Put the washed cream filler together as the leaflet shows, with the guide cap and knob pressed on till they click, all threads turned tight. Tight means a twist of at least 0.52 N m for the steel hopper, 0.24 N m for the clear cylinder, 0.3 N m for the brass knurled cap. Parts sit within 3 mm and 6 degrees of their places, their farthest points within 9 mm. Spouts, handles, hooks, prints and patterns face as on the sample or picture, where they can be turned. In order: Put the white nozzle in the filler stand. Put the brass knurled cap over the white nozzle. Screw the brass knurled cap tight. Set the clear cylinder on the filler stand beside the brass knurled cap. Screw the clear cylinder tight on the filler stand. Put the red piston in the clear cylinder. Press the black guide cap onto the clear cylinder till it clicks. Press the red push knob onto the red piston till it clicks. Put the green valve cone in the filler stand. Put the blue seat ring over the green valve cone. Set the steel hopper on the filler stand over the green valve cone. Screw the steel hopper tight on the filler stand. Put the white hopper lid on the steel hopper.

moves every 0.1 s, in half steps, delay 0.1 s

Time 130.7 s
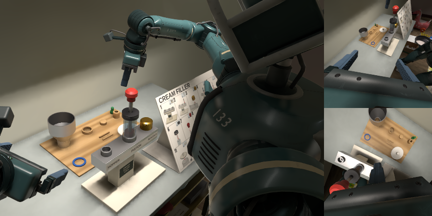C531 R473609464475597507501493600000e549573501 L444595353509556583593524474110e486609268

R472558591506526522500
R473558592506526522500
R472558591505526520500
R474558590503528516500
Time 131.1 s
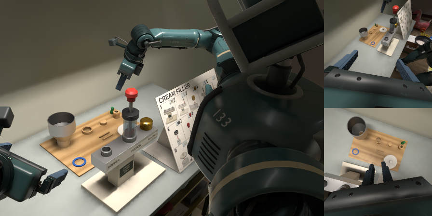C531 R467621484464592517521491597030e558576501 L444595353509556583593524474110e486609268

R474556590502528514500
R474556590502526514500
R474558590502526513500
R476560589501526511500
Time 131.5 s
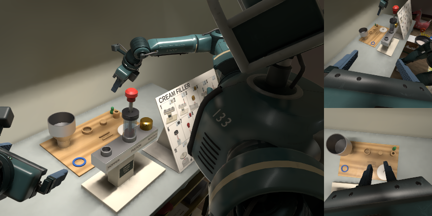C531 R461633503458587526541493591032e557577502 L444595353509556583593524474110e486609268

R477560586500524509500
R475562583499524507500e461506501
R477566582498524505500e451508499
R477572577498524505500e445510495
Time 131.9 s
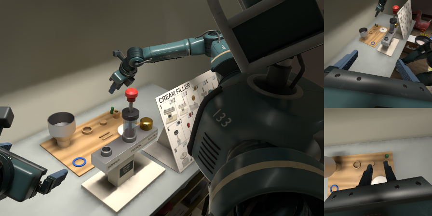C531 R457646521459585533557496582032e550578501 L444595353509556583593524474110e486609268

R480576569498522505500e441516493
R485574552497518504500
R488568535497514504500
R491554518499510503500
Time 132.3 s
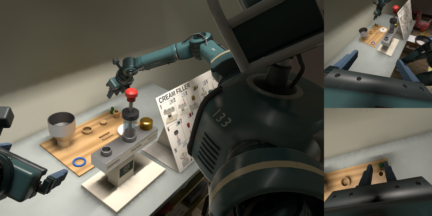C531 R453662535462585537569499573032e538582499 L444595353509556583593524474110e486609268

R494536507499506503500
R498518501
R500506500500502500500
hold
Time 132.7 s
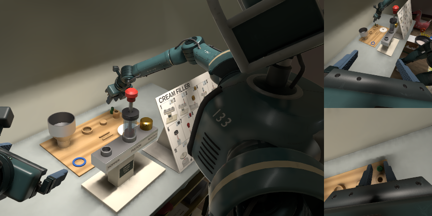C531 R452669537462585538571500570032e535584499 L444595353509556583593524474110e486609268

hold
hold
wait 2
R499510498500500500497
R500522496
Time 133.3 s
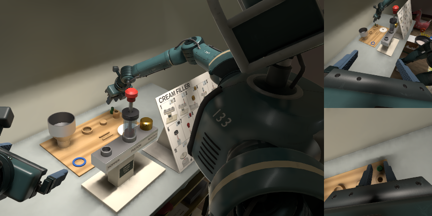C531 R452670536463585538572500570030e535585498 L444595353509556583593524474110e486609268

R503534496500500500497
R501538497
R499532498500500500497
R500522500
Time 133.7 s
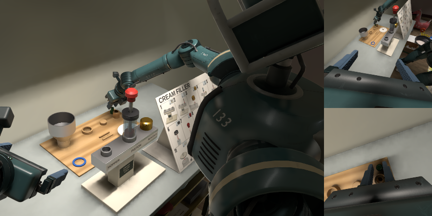C531 R452677536463585538572500570024e532588497 L444595353509556583593524474110e486609268

R500512500500500500497
hold
R500500500500500500497
hold
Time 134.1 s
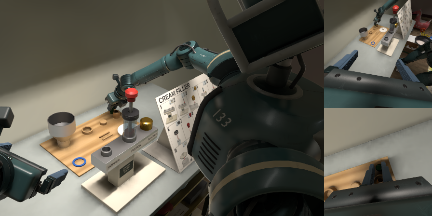C531 R452678536463585538572500570018e532589497 L444595353509556583593524474110e486609268

R500498500500500500497
hold
R500500500500500500497
hold
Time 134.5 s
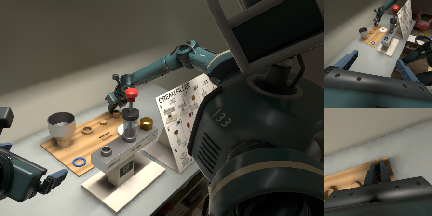C531 R452678536463585538572500570013e532589497 L444595353509556583593524474110e486609268

R500498500
R500484500
R499466498
R497442493
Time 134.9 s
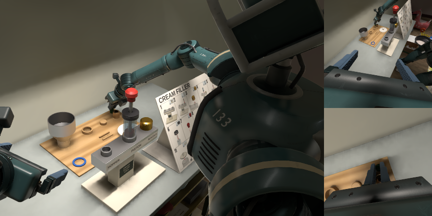C531 R452675536463585538572500570013e533587498 L444595353509556583593524474110e486609268

R495424485497500499500
R489410468497498499500
R483408450497498499500
R477416433496498497500
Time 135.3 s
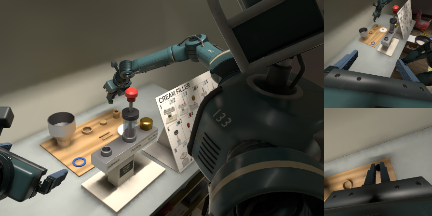C531 R450657529463585537571501571013e540581500 L444595353509556583593524474110e486609268

R474428422496498497500e496476502
R469440411497496499500
R468450405499496498500
R468460400498498496500
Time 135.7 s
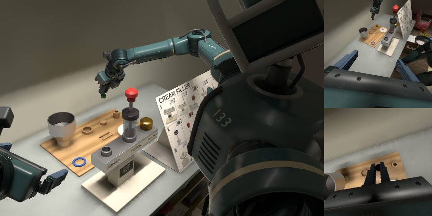C531 R445643511463586534569501572013e537577500 L444595353509556583593524474110e486609268

R467464398497498499500
R470468395497496499500
R476470394e453490485
R479470390499496498500e450486479
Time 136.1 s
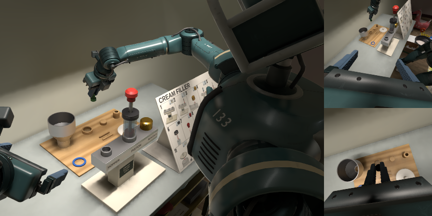C531 R439636488464587533567501574013e528576497 L444595353509556583593524474110e486609268

R487468393e453484480
R495468392500498500500e455488479
R502468393500498500500e453488476
R511470393500496500500e454482473
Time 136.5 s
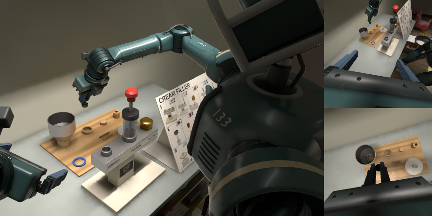C531 R438629465464587532566500575013e518573492 L444595353509556583593524474110e486609268

R517466392500496500500e456480472
R525466395500496500500
R532468396
R541470399501496502500
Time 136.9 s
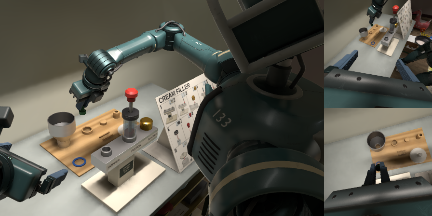C531 R443622443462587532564500577013e508569486 L444595353509556583593524474110e485609268

R544472402
R550478401501498502500
R555488405501498502500e450484446
R563504413501496502500e454484445
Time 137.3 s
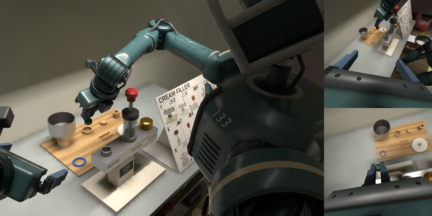C531 R454617422460586532562500578013e498566476 L444595353509556583593524474110e485609268

R566518424501496502500e459480446
R564536448501498502500e468490456
R556546469501498502500e476508469
R541544487
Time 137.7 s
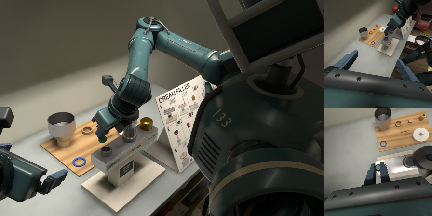C531 R467624410458585532561500579013e491565467 L444595353509556583593524474110e486609268

R527532496
R513516500
R504506500
hold
